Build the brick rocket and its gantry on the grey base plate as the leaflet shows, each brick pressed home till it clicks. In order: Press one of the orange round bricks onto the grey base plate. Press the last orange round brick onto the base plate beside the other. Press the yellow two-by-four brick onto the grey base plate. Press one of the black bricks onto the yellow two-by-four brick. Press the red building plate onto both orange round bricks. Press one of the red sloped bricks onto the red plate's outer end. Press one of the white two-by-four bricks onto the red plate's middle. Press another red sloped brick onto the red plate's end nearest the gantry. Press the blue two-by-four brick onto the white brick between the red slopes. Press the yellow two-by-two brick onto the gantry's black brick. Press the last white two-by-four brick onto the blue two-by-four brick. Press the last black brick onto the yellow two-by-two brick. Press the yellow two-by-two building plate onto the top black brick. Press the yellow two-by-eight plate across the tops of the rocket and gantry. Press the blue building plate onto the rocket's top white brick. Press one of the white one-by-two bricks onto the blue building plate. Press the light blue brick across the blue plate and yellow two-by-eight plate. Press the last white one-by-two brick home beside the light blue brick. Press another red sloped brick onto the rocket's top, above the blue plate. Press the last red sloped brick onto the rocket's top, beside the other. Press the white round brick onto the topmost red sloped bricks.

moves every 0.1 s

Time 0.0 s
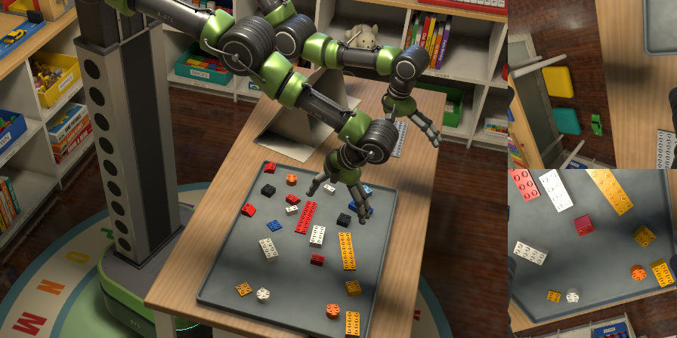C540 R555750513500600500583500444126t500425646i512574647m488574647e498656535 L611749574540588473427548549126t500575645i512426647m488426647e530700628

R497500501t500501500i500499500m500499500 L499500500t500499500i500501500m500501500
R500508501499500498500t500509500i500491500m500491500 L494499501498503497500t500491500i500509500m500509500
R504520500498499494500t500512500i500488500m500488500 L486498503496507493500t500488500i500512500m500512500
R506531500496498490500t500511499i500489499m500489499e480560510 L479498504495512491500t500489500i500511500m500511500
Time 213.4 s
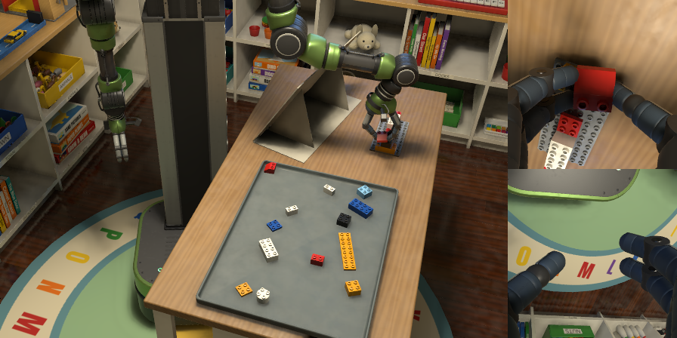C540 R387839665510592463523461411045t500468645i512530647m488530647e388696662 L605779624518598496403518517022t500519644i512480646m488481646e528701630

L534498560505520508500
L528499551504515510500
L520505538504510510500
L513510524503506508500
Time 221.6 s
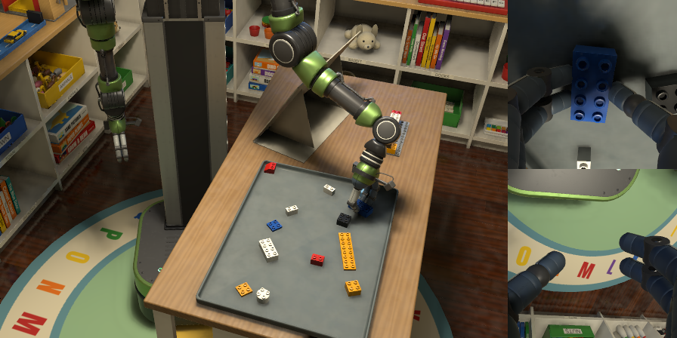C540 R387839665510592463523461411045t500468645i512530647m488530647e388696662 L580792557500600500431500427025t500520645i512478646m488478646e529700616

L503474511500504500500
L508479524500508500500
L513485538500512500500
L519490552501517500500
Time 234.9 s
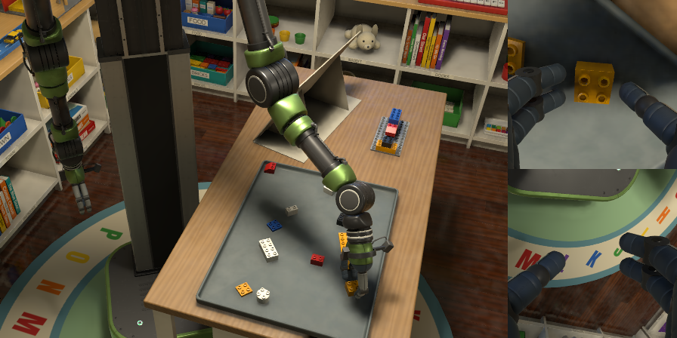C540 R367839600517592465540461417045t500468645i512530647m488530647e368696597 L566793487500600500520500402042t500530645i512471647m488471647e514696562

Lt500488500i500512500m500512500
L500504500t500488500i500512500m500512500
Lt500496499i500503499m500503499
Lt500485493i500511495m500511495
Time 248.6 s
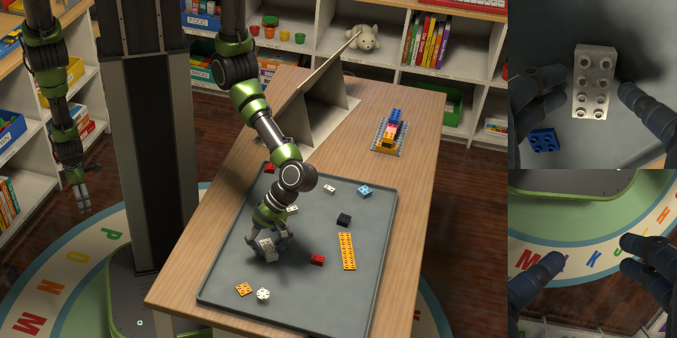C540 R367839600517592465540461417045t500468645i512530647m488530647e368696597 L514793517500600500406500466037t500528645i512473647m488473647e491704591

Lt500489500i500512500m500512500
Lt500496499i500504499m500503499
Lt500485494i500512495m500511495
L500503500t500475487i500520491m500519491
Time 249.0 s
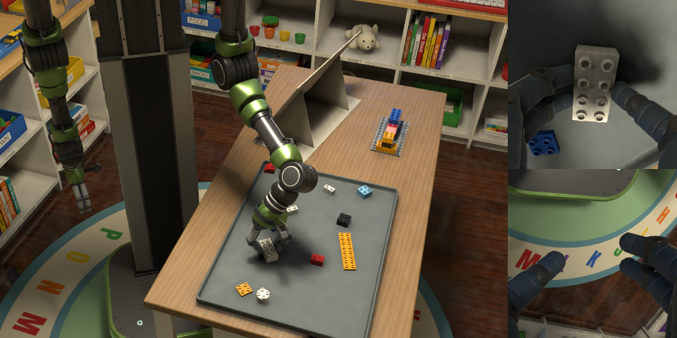C540 R367839600517592465540461417045t500468645i512530647m488530647e368696597 L514794517500600500406500466026t500522645i512479647m488479646e491704591

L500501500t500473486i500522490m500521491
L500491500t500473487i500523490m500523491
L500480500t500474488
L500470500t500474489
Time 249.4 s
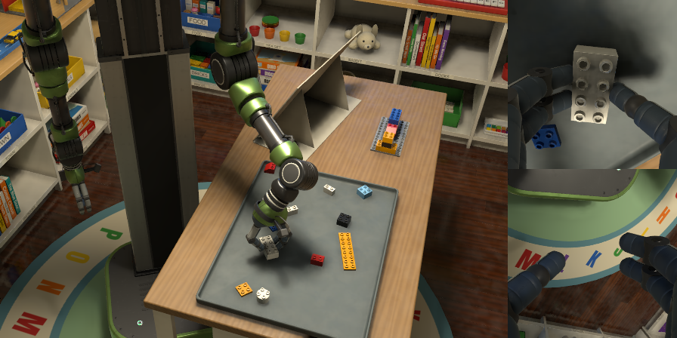C540 R367839600517592465540461417045t500468645i512530647m488530647e368696597 L514790517500600500406500466025t500521644i512479646m488479646e490704592

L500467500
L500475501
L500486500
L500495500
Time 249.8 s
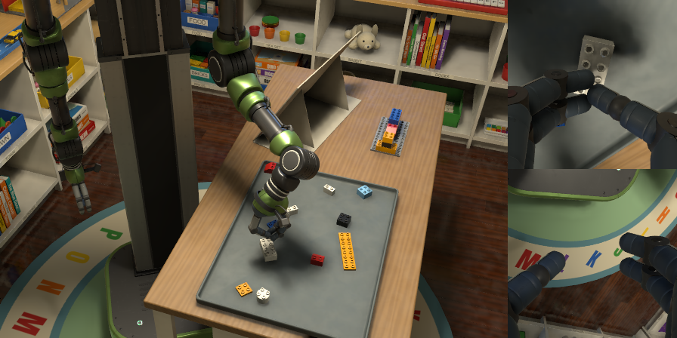C540 R367839600517592465540461417045t500468645i512530647m488530647e368696597 L514782517500600500406500466000t500502636i512495640m488495640e489703594

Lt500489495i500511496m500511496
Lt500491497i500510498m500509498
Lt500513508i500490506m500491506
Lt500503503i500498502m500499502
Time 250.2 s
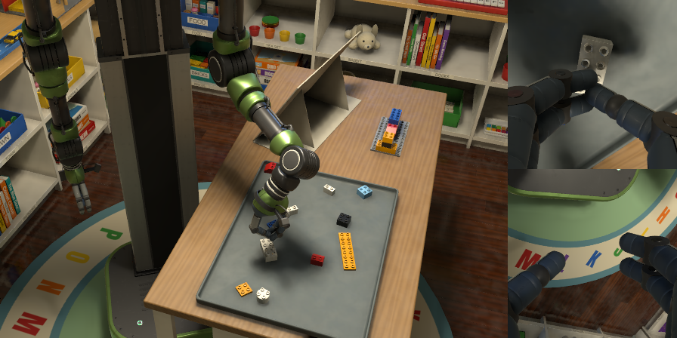C540 R367839600517592465540461417045t500468645i512530647m488530647e368696597 L514782517500600500406500466000t500506641i512493643m488493644e489703594

Lt500511506i500492504m500492504
Lt500514504i500488503m500488503
L500502500500501500500t500521503i500480502m500480502
L500503500t500519502i500481501m500481501
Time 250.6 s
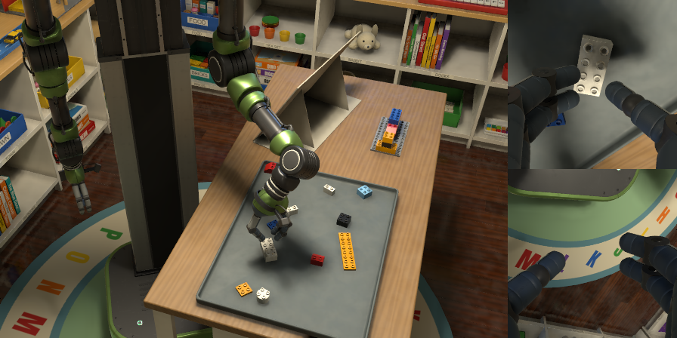C540 R367839600517592465540461417045t500468645i512530647m488530647e368696597 L514782517500600500406500466028t500523645i512478646m488479647e489703594

L500505501500503500500
L500506501500504500500t500506500
L500507501500505500500
L500507501500505500500
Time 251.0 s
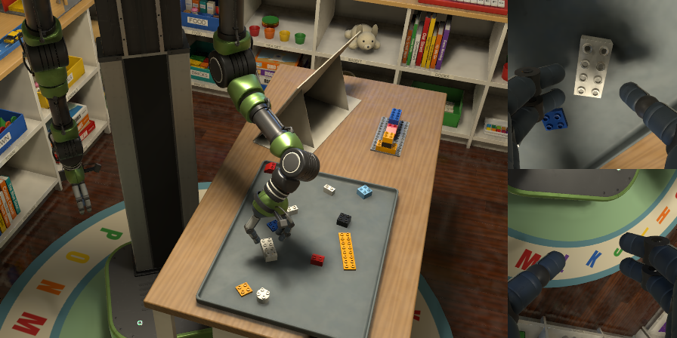C540 R367839600517592465540461417045t500468645i512530647m488530647e368696597 L514784518500600500404500470045t500532645i512469647m488470647e489704594

L500508501500505500500
L500507501500505500500
L500506501500504500500
hold
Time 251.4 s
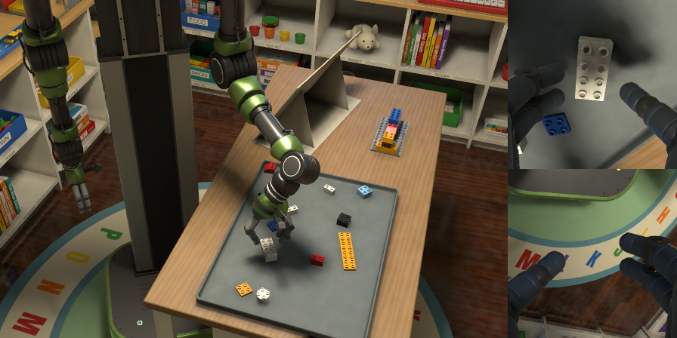C540 R367839600517592465540461417045t500468645i512530647m488530647e368696597 L514785518500600500403500475046t500532645i512469647m488469647e490704593

L500503500
hold
hold
L500506500
L500510500
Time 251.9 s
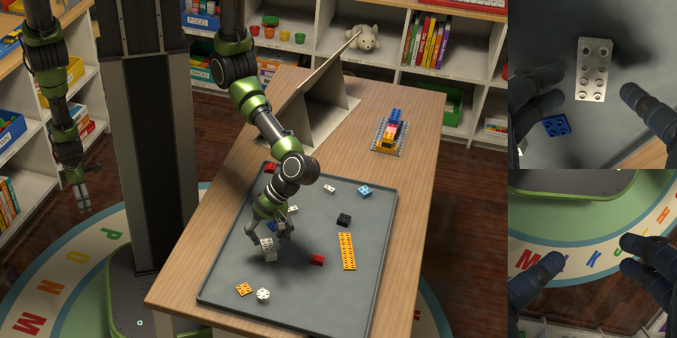C540 R367839600517592465540461417045t500468645i512530647m488530647e368696597 L514786518500600500403500476046t500532645i512469647m488469647e490704592

L500516500
L500518500
L501518500
L501516500t500496500i500504500m500505500
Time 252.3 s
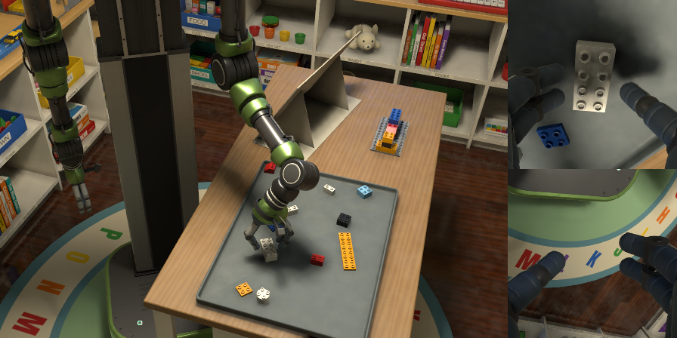C540 R367839600517592465540461417045t500468645i512530647m488530647e368696597 L514791518500600500403500476046t500532645i512469647m488469647e491704590

L500512500t500488500i500512500m500512500
L500508500t500488500i500512500m500513500
Lt500488500i500512500m500512500
Lt500494498i500505499m500506498
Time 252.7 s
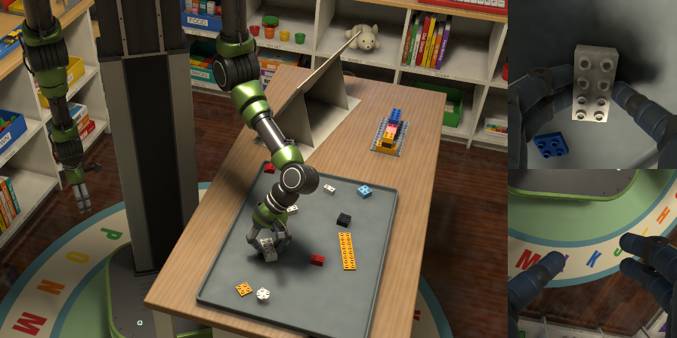C540 R367839600517592465540461417045t500468645i512530647m488530647e368696597 L514793518500600500403500476027t500523646i512478648m488478648e492704589

Lt500483492i500513495m500514494
L500503500500501500500t500473486i500521491m500522490
L500500500t500473486i500521491
L500491500t500472487i500523491m500524490
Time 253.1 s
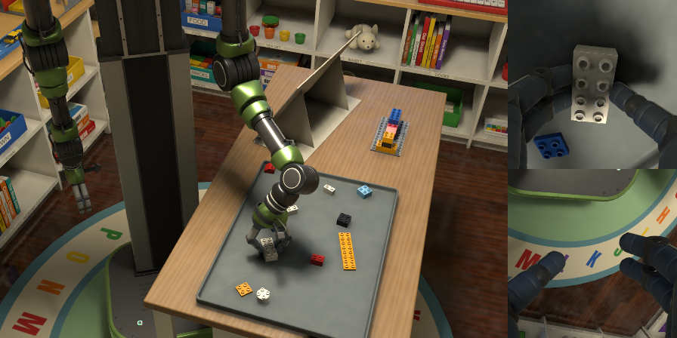C540 R367839600517592465540461417045t500468645i512530647m488530647e368696597 L514794518500600500403500477025t500521644i512479647m488479647e492704589

L500481500t500473488
L500470500
L500467501
L500474500
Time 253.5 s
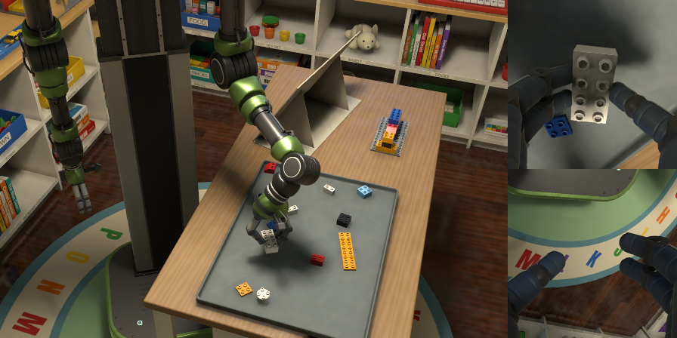C540 R367839600517592465540461417045t500468645i512530647m488530647e368696597 L515784518500600500403500477025t500521644i512479647m488479647e490704592

hold
L500495500
hold
hold
hold
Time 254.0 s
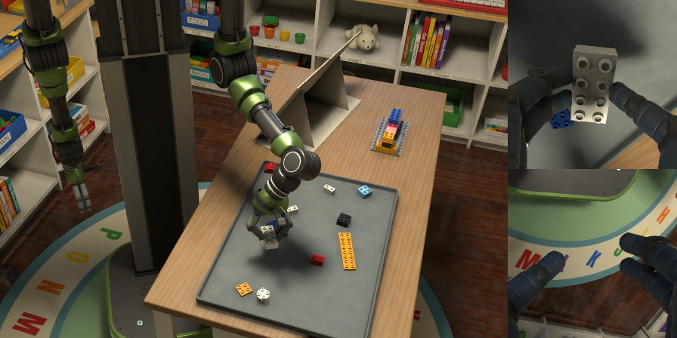C540 R367839600517592465540461417045t500468645i512530647m488530647e368696597 L514782518500600500403500477025t500521644i512479647m488479647e489704593

B496502500
B487509500
B477515500
B473517500
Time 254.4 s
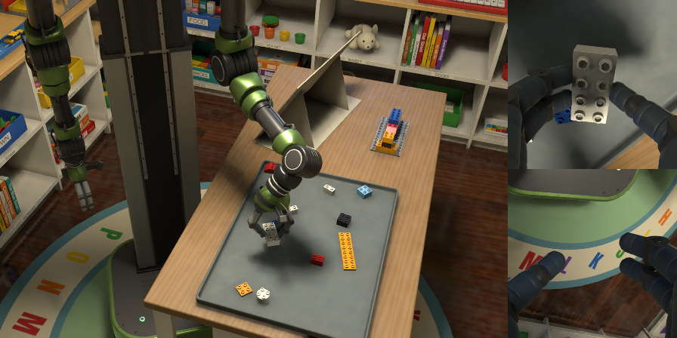C540 R368839605517592466540462417045t500468645i512530647m488530647e370696603 L516782522500600501403500477025t500521644i512479647m488479647e491704599

B479513500
hold
hold
hold
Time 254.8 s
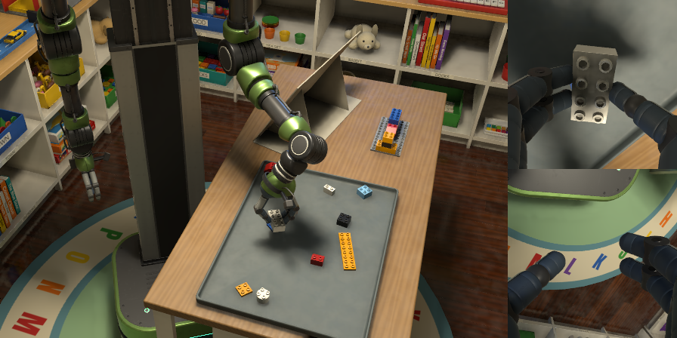C540 R371839613516592464540461417045t500468645i512530647m488530647e372696609 L519781532500600499403499477025t500521644i512479647m488479647e494704605

hold
hold
hold
L501500505t500474489i500524490m500525490
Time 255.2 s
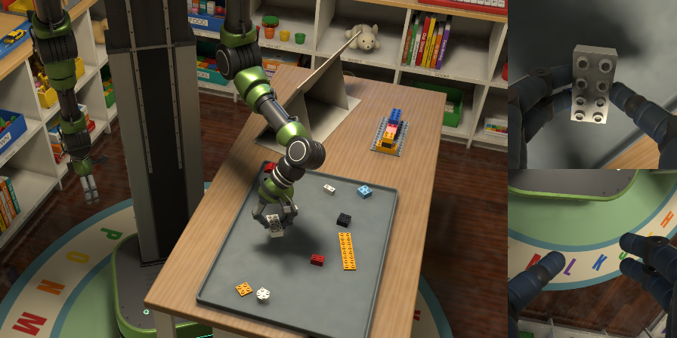C540 R370839611517592465540462417045t500468645i512530647m488530647e372696609 L518782529500600500403500477025t500521644i512479647m488479647e493704605

hold
hold
hold
hold
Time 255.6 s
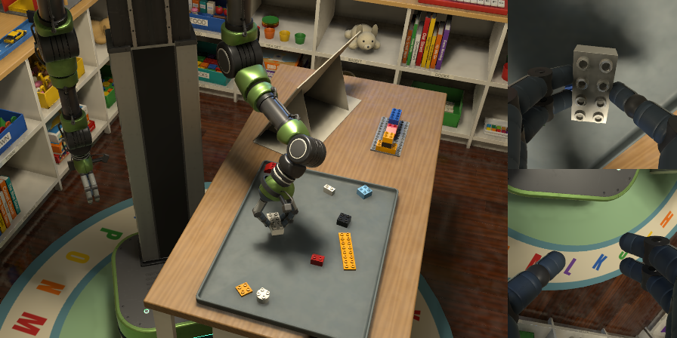C540 R371839612517592465540461417045t500468645i512530647m488530647e372696609 L518782530500600500403500477025t500521644i512479647m488479647e493704605

hold
hold
L508500511500494500500
L517499522500488500500
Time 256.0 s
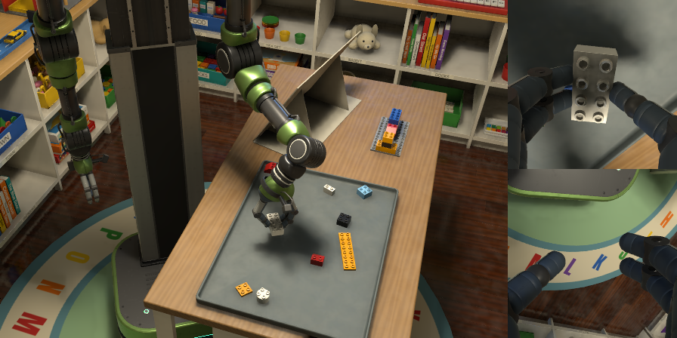C540 R371839612517592465540461417045t500468645i512530647m488530647e372696609 L519782530500600500403500476025t500521644i512479647m488479647e493704605

L528498536500479500500
L536497547500473499500
L541496555500469499500
L543496559501467499500
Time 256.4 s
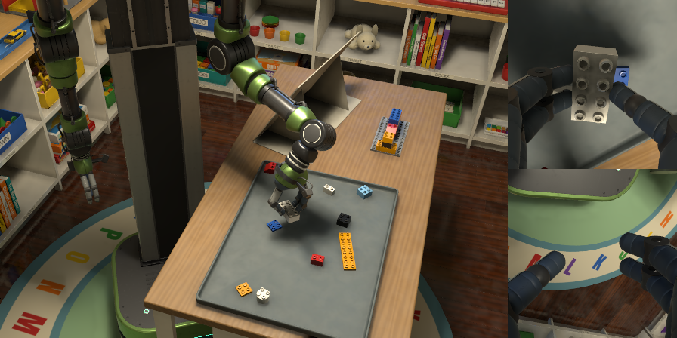C540 R371839612517592465540461417045t500468645i512530647m488530647e372696609 L530781543500600500413500451025t500521644i512479647m488479647e487703610

L544496560501466499500
L545496560501466499500
L546496560502465499500
L546496561502465499500
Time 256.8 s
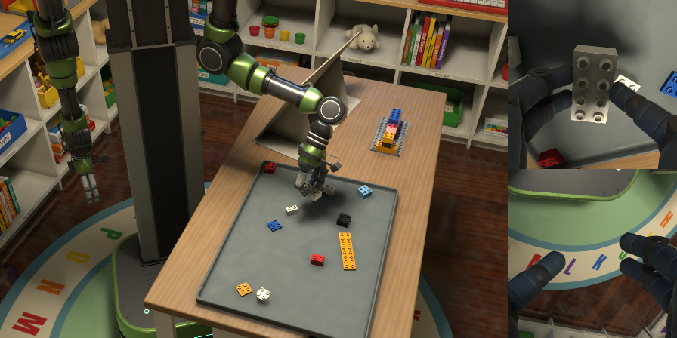C540 R371839612517592465540461417045t500468645i512530647m488530647e372696609 L545779561500600500437500422025t500521644i512479647m488479647e480702609

L546496561502465499500
L546496561502466499500
L546496561502466499500
L547496561502466500500
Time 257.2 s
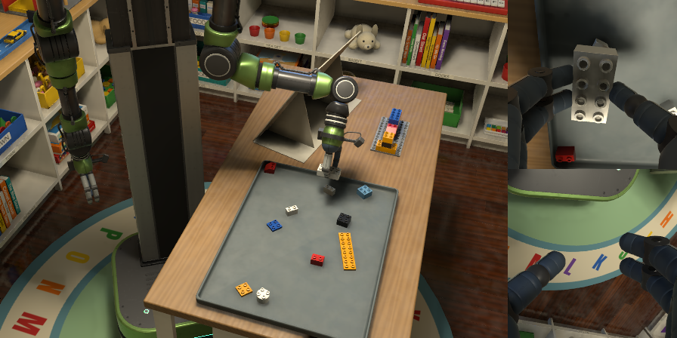C540 R371839612517592465540461417045t500468645i512530647m488530647e372696609 L560777580500600500471500404025t500521644i512479647m488479647e482703603

L546496562502465500500
L547496562501465500500
L546496561501465500500
L546496561502465500500
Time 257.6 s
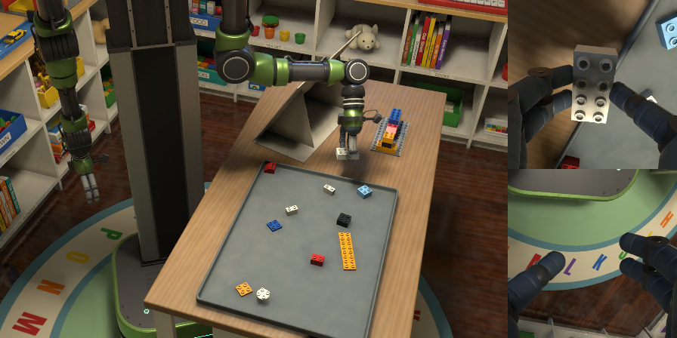C540 R371839612517592465540461417045t500468645i512530647m488530647e372696609 L575776599499600501509501400025t500521644i512479647m488479647e491704601

L546495561502465500500
L547495561502465500500
L547495560501466500500
L546496560501466499500
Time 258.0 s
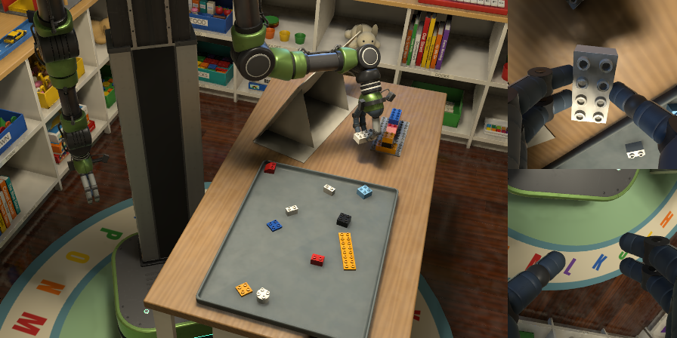C540 R371839612517592465540461417045t500468645i512530647m488530647e372696609 L591774618498600501546502411025t500521644i512479647m488479647e504703605

L546496560501466499500
L545496560502465500500
L545496559502466500500
L544496557501467500500
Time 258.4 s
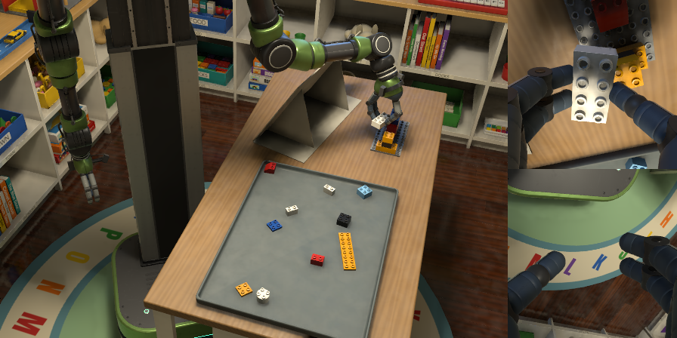C540 R371839612517592465540461417045t500468645i512530647m488530647e372696609 L606773637497600501576503435025t500521644i512479647m488479647e518700613

L540497552501470500500
L534499543501475500500
L524505531501482499500t500475489i500524489
L515511520501488499500
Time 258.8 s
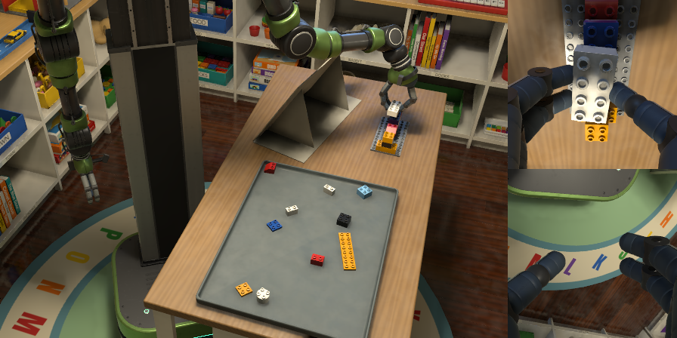C540 R371839612517592465540461417045t500468645i512530647m488530647e372696609 L618773652496600501592504460025t500521644i512479646m488479647e530695620

L507510510
hold
L501503501
hold
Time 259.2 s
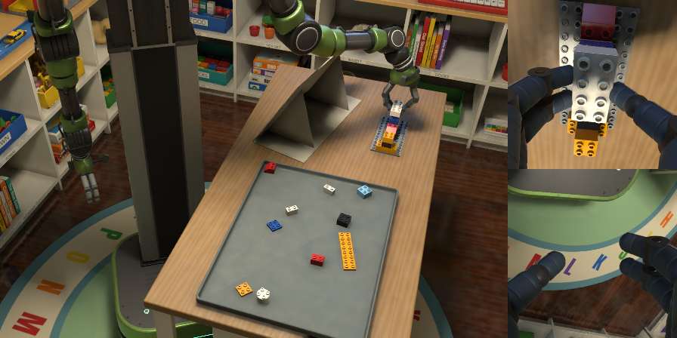C540 R371839612517592465540461417045t500468645i512530647m488530647e372696609 L620775655497600501594503466025t500521644i512479646m488479647e533693622

hold
hold
L499502498
L498503498499499500500
L498504498
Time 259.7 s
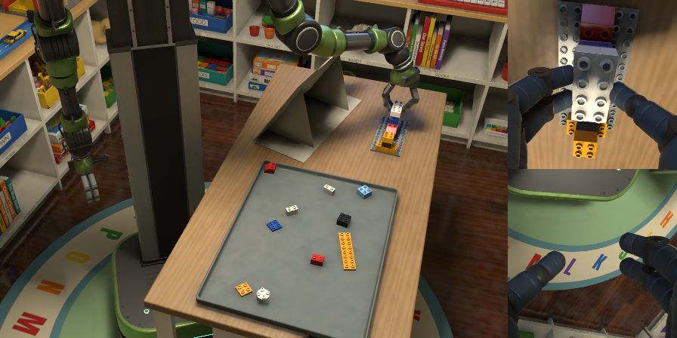C540 R371839612517592465540461417045t500468645i512530647m488530647e372696609 L620776655497600501594503466025t500521644i512479646m488479647e533693622

L499505499
L500504498500500500500
L500503498
L500502499
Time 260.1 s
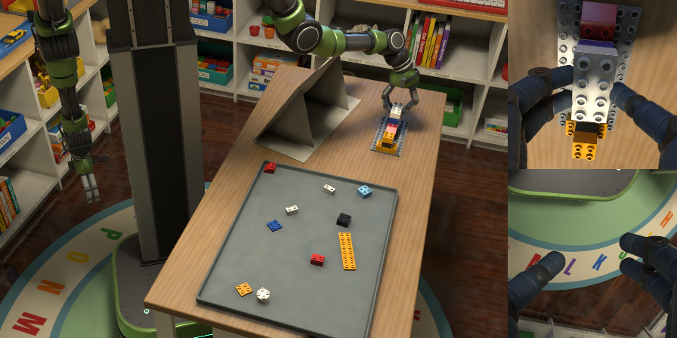C540 R371839612517592465540461417045t500468645i512530647m488530647e372696609 L620777654497600500594503466025t500521644i512479646m488479647e533693622

L500502501
L499502501
L498502500
L498504499
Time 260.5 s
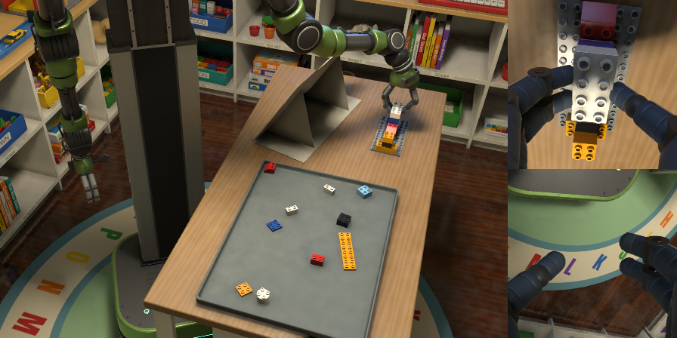C540 R371839612517592465540461417045t500468645i512530647m488530647e372696609 L620777654497600500594503466025t500521644i512479646m488479647e534693622

L499506499
L499510499
L499514499
L499518499
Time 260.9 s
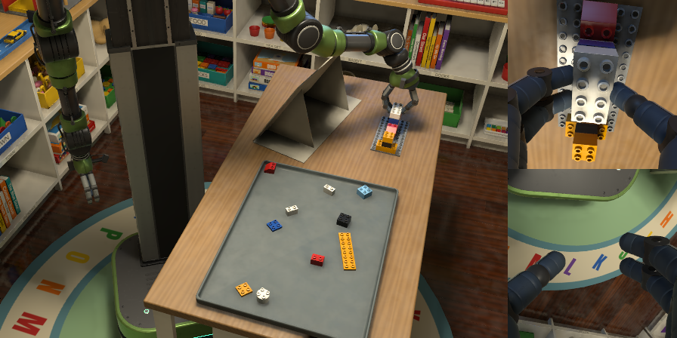C540 R370839612517592465540461417045t500468645i512530647m488530647e372696609 L620778654497600500594503466025t500521644i512479646m488479646e534693623

L499521499
L499519499t500473487i500522492m500523491
hold
hold
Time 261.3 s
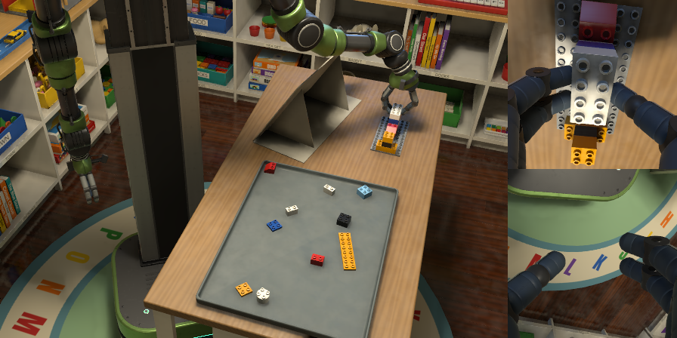C540 R370839612517592465540461417045t500468645i512530647m488530647e372696609 L620779654498600501594502466025t500520643i512478645m488478646e535692623

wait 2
L498518499
hold
L498513499
L498504499
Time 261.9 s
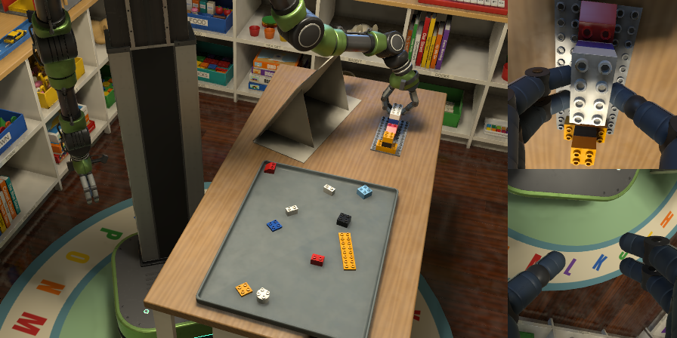C540 R370839612517592465540461417045t500468645i512530647m488530647e372696609 L620779654497600501594503466025t500520643i512478645m488478645e536692623

L498500499t500487496i500512497m500513497
L498499499t500499500i500501500m500501500
Lt500501500i500499500m500499500
Lt500502500i500497500m500497500
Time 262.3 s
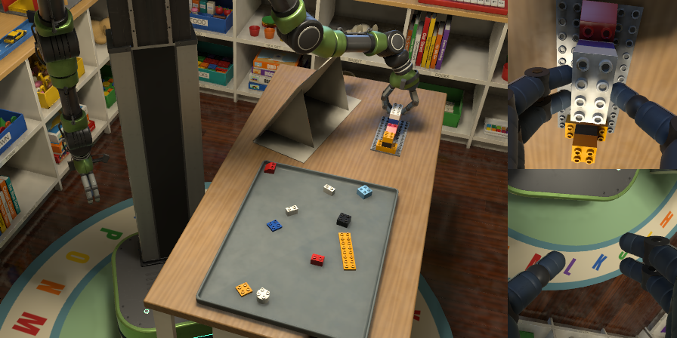C540 R371839612517592465540461417045t500468645i512530647m488530647e372696609 L620778654496600500594504466028t500522644i512477646m488477646e534693622

Li500497500m500497500
hold
Lt500501499
hold
L500495499t500505500i500497500m500496500
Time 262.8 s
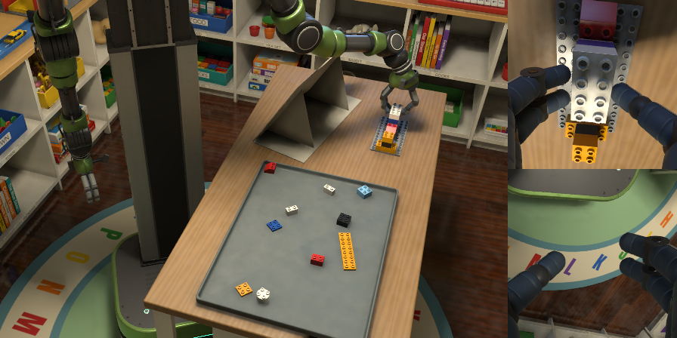C540 R371839612517592465540461417045t500468645i512530647m488530647e372696609 L620778654497600500594503466033t500524643i512474646m488474646e534693622

L500483498t500506502i500496500
L497477493500503500500t500506502m500496500
L492478484500507500500i500497501
L486485471500513500500t500502501
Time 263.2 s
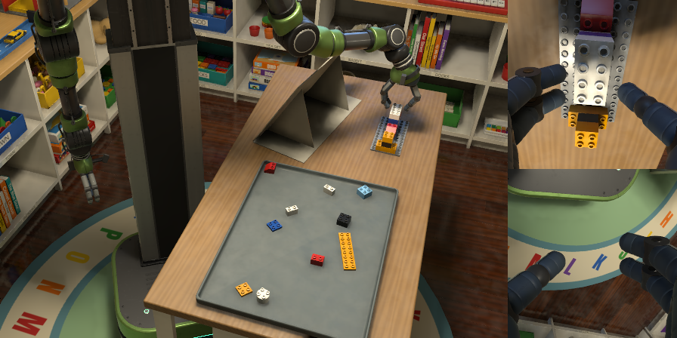C540 R371839612517592465540461417045t500468645i512530647m488530647e372696609 L619772653497600501593503464043t500530645i512470646m488470646e530695620

L479493455500520500500
L474500443500525500500
L470505435500529500500t500501500
L468508430499530500500
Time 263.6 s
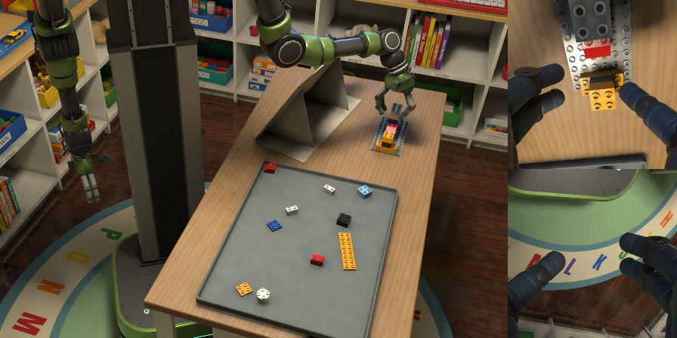C540 R371839612517592465540461417045t500468645i512530647m488530647e372696609 L612771637497600502581503442045t500532645i512469647m488469646e521699613

L467510428499531500500
L467510428499532500500
L467511429499532499500
L467511429499532499500
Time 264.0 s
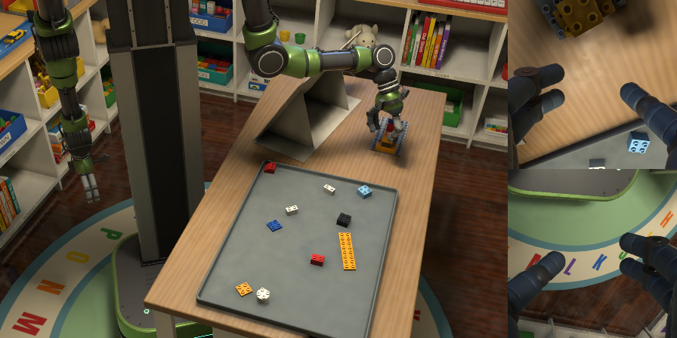C540 R371839612517592465540461417045t500468645i512530647m488530647e372696609 L601774614498600502556503417046t500532645i512469647m488469646e510702606

L467511429499532500500
L467511428498532500500
L466511429498532500500
L466511429498531500500
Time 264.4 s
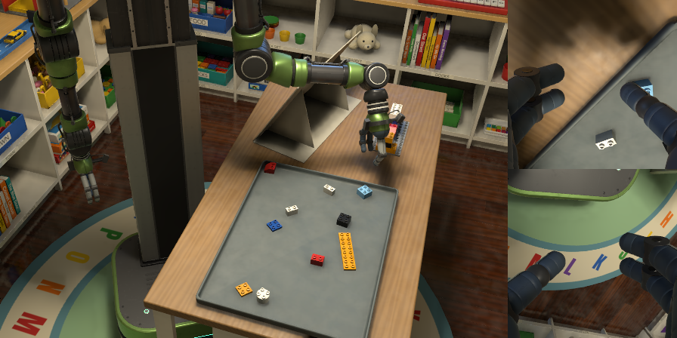C540 R371839612517592465540461417045t500468645i512530647m488530647e372696609 L590777591500600502523502403046t500532645i512469647m488469646e502703603

L467511429499531500500
L467511429499531500500
L467511429499532500500
L468511431498531501500
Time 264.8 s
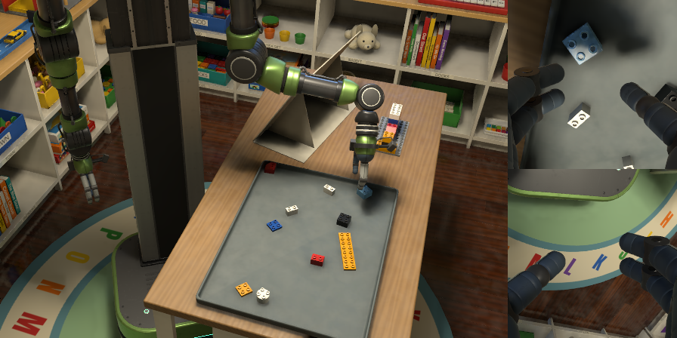C540 R371839612517592465540461417045t500468645i512530647m488530647e372696609 L578780569501600502488502401046t500532645i512469647m488469646e498704602

L470510435498529501500
L475511445498524501500
L480514458499518500500
L488514472499512500500
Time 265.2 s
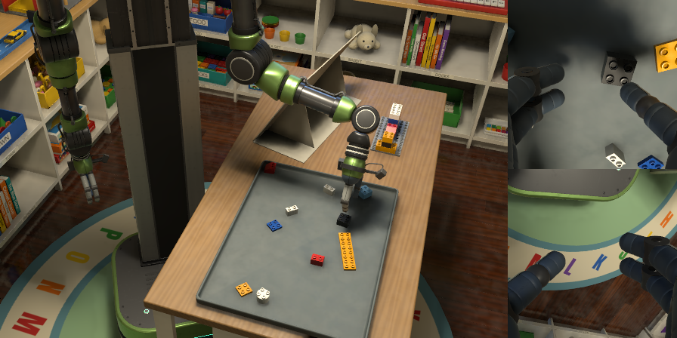C540 R371839612517592465540461417045t500468645i512530647m488530647e372696609 L569783551500600501461501408046t500532645i512469647m488469646e500703600

L493510485
hold
hold
hold
